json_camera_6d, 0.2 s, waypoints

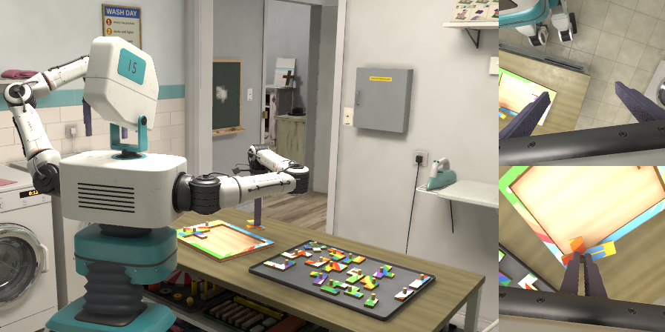R 30 205 1932, -2 98 20, 5 -20 98, 10. L -500 -112 1836, -2 98 21, -97 -7 25, 128. Base. Camera 697, 2 -98 -21
{"right": {"position": [0.030, 0.205, 1.932], "rotation": [-0.998, -0.032, 0.049, 0.054, -0.199, 0.978], "gripper": 0.010}, "left": {"position": [-0.500, -0.112, 1.836], "rotation": [-0.256, 0.200, -0.946, -0.966, -0.075, 0.246], "gripper": 0.128}, "base": [0.000, 0.000, 0.000]}

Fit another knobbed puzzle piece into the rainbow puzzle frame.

{"right": {"position": [-0.005, 0.196, 1.970], "rotation": [-0.999, -0.008, -0.053, -0.050, -0.212, 0.976], "gripper": 0.000}, "left": {"position": [-0.500, -0.112, 1.836], "rotation": [-0.256, 0.200, -0.946, -0.966, -0.074, 0.246], "gripper": 0.128}, "base": [0.000, 0.000, 0.000]}
